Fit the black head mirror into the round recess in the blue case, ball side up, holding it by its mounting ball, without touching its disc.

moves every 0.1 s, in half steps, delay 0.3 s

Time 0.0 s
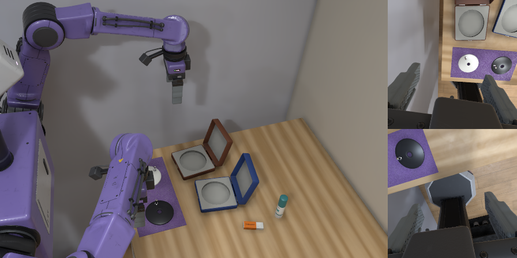C546 R473731400500600500521500402094e465664318 L493714496500600500522500402094e415643469

hold
L501506496
L506528479502502501500e508504497
L513570449505504504500e521508491
L518622408507506505500e536514484
L514670368509512504500e549522478
L500702333508518501500e556528472
L472714309504526500500e559534469
L446706299499530497500e557534468
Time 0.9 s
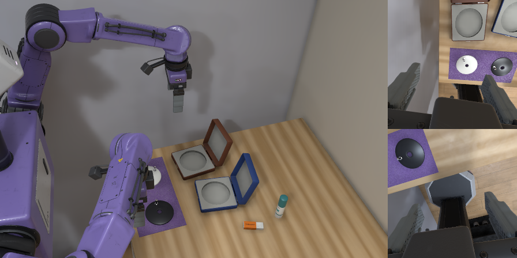C546 R473731400500600500521500402094e465664318 L494722491499600502520502402094e417644468

L426680307493532497500e551532473
L421642332489528496500e540528479
L431596377488522498500e528520487
L455554427
L477524465
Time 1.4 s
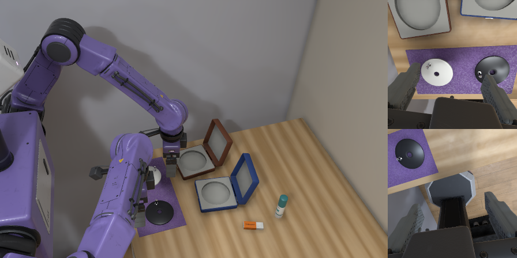C546 R474731400500600500521500402094e465664318 L490760457498600505506505400094e428650462

hold
hold
hold
L498518499498500499460
L498538499498500499460
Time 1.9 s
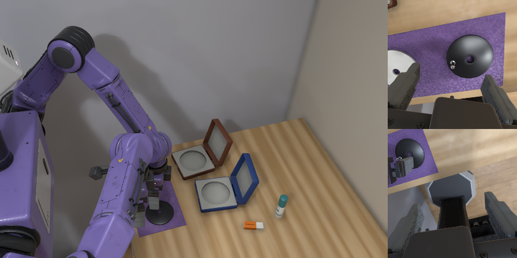C546 R473731400500600500521500402094e465664318 L482772441500600501496501400094e432652460

L497550501500500500460
L499550502500500500473
L500538500
L500528500
hold
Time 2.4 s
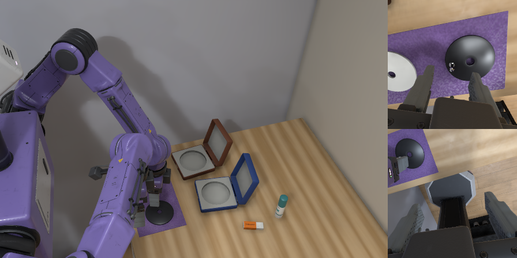C546 R473731400500600500521500402094e465664318 L482776441500600500496500400052e435654459

L500508500
hold
L500502500
hold
hold
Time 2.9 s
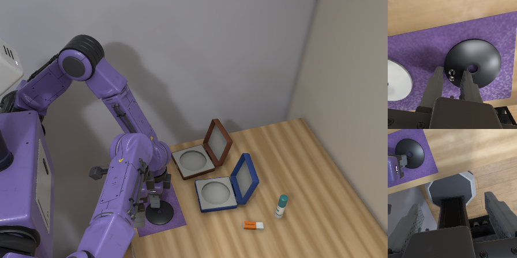C546 R473731400500600500521500402094e465664318 L482782441500600500496500400028e438657458

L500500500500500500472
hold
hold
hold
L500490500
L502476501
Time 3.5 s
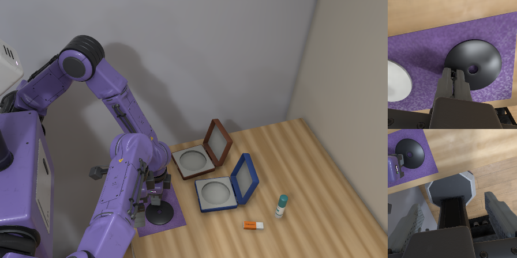C546 R473731400500600500521500402094e465664318 L482782441500600500496500400007e438658458

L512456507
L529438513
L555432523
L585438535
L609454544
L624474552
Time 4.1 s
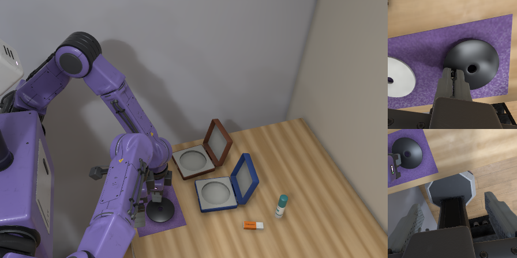C546 R473731400500600500521500402094e465664318 L483777442500600500496500400008e436655460

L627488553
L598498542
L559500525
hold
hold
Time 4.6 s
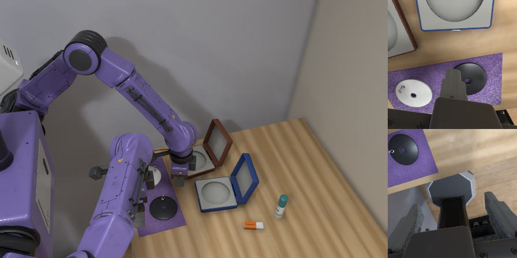C546 R474731400500600500521500402094e465664318 L502768450499600500496500400000e440660466

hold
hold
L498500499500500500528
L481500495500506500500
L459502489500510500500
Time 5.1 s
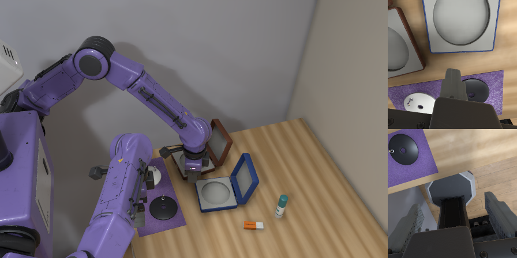C546 R473731400500600500521500402094e465664318 L510768453500600500496500400000e444664467

L436504482500514500500
L423508477500516500500
L414516473500516500500
L412526473500518500500
L421536476500516500500
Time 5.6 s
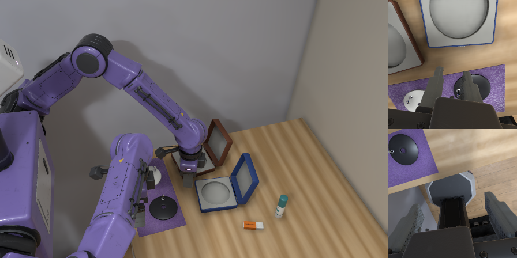C546 R474731400500600500521500402094e465664318 L505769452500600500492500400028e442661467

L436544482500516500500
L457550488
L475550493
L488544498
L494534500
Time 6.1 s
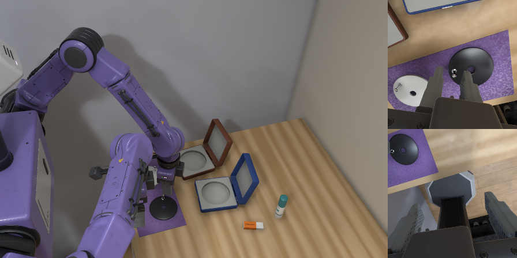C546 R473731400500600500521500402094e465664318 L490774447500600500481500402028e437656465

L498522499
hold
L500504500
hold
hold
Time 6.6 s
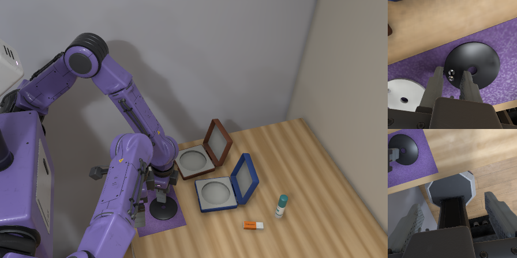C546 R474731400500600500521500402094e465664318 L487781446500600500479500402028e440659463

L500500500500500500472
hold
hold
hold
L500490500
L502474501500496500500
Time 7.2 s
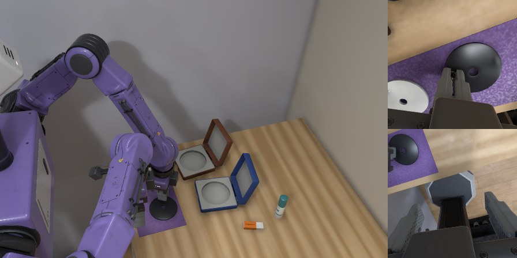C546 R473731400500600500521500402094e465664318 L487782446500600500479500402007e440660463

L515452506500492500500
L534432513500484500500
L566428523500480500500
L599438534500476500500
L624460541500476500500
L638480547500476500500
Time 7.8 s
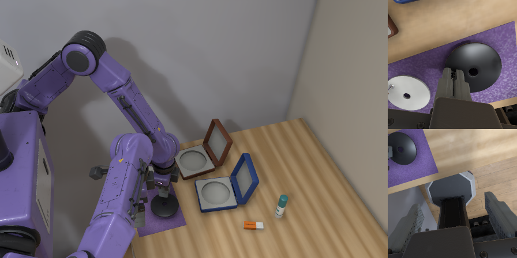C546 R473731400500600500521500402094e465664318 L488777447500600500482500402006e438657464

L638498547500476500500
L628510545501476498500
L606520536501476498500
L579526528501476498500
L551526517501480498500
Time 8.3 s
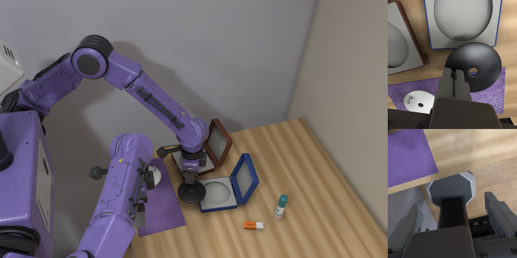C546 R474731400500600500521500402094e465664318 L507769453499600500496500400006e444664467

L529518509
hold
hold
hold
hold
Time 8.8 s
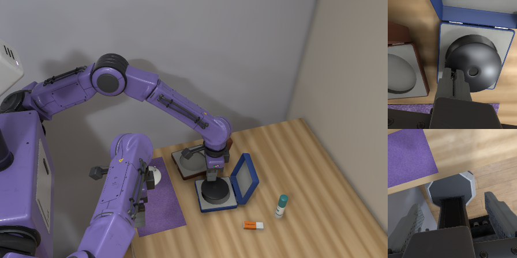C546 R474731400500600500521500402094e465664318 L525772459499600500511500401006e453677467

L500510500
L500522500
L500534500
L500538500
L500534500
L500528500
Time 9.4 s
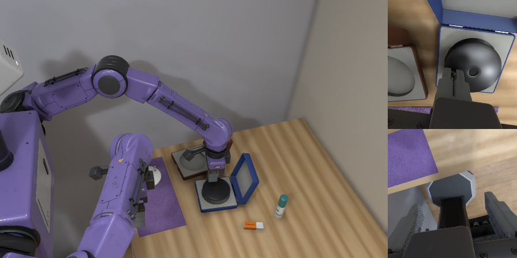C546 R473731400500600500521500402094e465664318 L526774459500600500513500401006e453678467

hold
hold
hold
hold
L498502499500498500522
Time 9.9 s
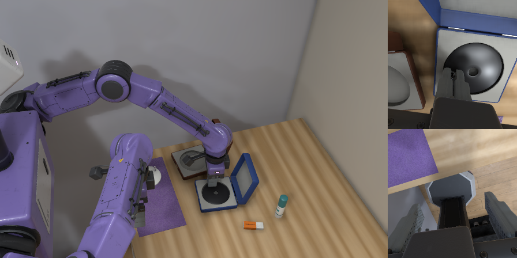C546 R474731400500600500521500402094e465664318 L526780459500600500513500401006e455682467

hold
hold
hold
L499488502
L497472501
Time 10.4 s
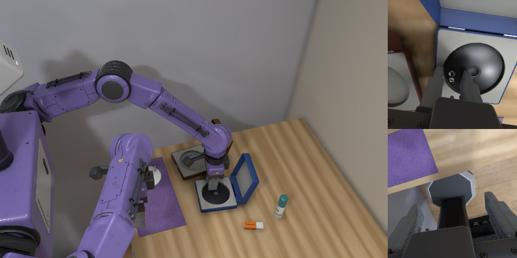C546 R473731400500600500521500402094e465664318 L526781459500600500513500401028e455682467

L494448500500500500540
L485426499500500500540
L474408496500500500536
L459402495
L449406493e446420512
L445416494e444426511
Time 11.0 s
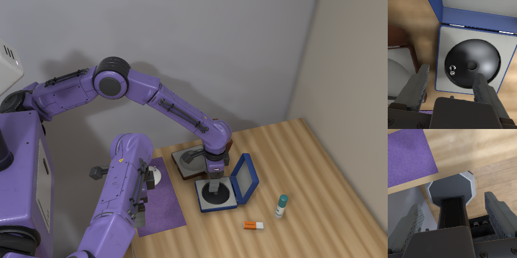C546 R474731400500600500521500402094e465664318 L525775459500600500513500401068e453678467

L453436495
L469460497
hold
L494494498
hold
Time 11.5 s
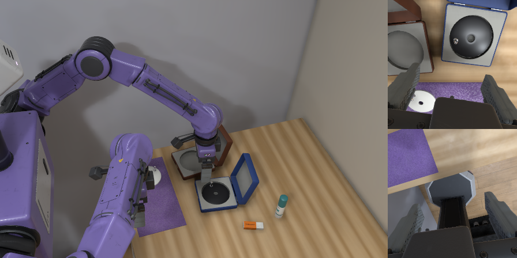C546 R473731400500600500521500402094e465664318 L517758458501600500514500401094e443663468

hold
hold
hold
hold
hold
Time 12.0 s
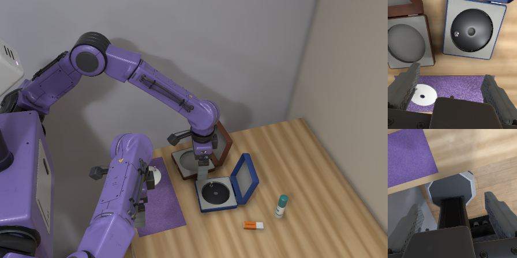C546 R474731400500600500521500402094e465664318 L515756458500600500513500401094e441661468

hold
hold
hold
hold
hold
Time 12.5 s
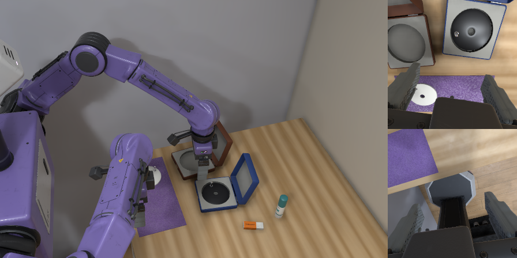C546 R474731400500600500521500402094e465664318 L515756458500600500513500401094e441661468

done
